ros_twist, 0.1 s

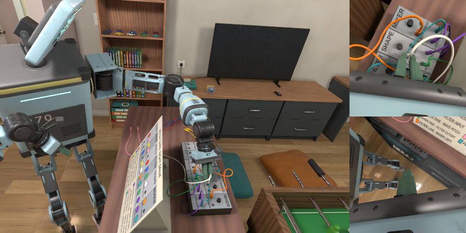R 288 9 186, -16 50 -85, 95 30 0, 0. L 599 477 80, 48 -13 -87, -27 -96 -1, 9. Base. Camera 1005 -9 781, -68 48 -55, 54 84 7

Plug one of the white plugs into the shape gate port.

right_twist: {linear: {x: 0.000, y: 0.000, z: 0.000}, angular: {x: 0.00, y: 0.00, z: 0.00}}
right_gripper: {position: 0.000}
left_twist: {linear: {x: 0.000, y: 0.000, z: 0.050}, angular: {x: 0.00, y: 0.00, z: 0.00}}
left_gripper: {position: 0.000}
cmd_vel: {linear: {x: 0.000, y: 0.000}, angular: {z: 0.00}}
